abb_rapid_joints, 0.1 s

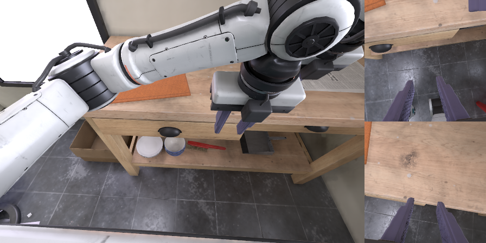R joints 87 53 -67 118 -104 97 59, 494 -223 309, 42 1 -91, 3 -100 0, 44. L joints 84 -9 -69 95 72 -115 -83, 369 -99 279, 21 0 -98, 0 -100 0, 44. Torso joints 342. Base. Head 3 52. Camera 145 4 583, 62 3 -79, 5 -100 0
T_ROB_R: MoveAbsJ [86.7,52.9,-66.6,118.0,-104.4,97.0,58.8], vmax, fine, tool0;
T_ROB_R: g_MoveTo 43.8;
T_ROB_L: MoveAbsJ [83.6,-8.5,-68.9,95.4,72.4,-114.5,-83.2], vmax, fine, tool0;
T_ROB_L: g_MoveTo 43.8;
Set_torso [342.0];
Set_base [0.0,0.0,0.0];
Set_head [3.0,51.9];

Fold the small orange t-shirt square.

T_ROB_L: MoveAbsJ [83.5,-8.4,-68.8,95.5,72.3,-114.5,-83.2], vmax, fine, tool0;
Set_base [-0.1,0.0,0.1];
